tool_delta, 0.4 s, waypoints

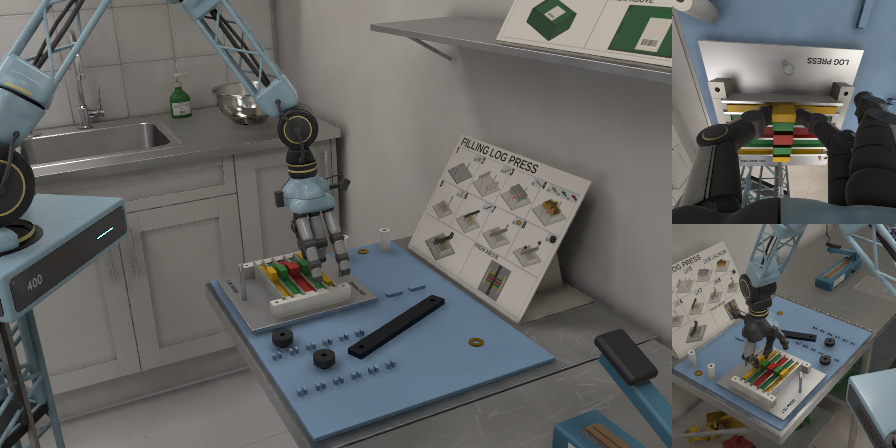R -77 599 1322, 5 100 -3, 41 -5 -91, 26, tips 0 -26 175, 30 99 175, 0 23 178, -30 98 175. Camera 1489, -2 37 93, 100 4 0

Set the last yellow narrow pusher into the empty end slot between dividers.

R500500507500500500485t500517494i500500500m500474489r500500500
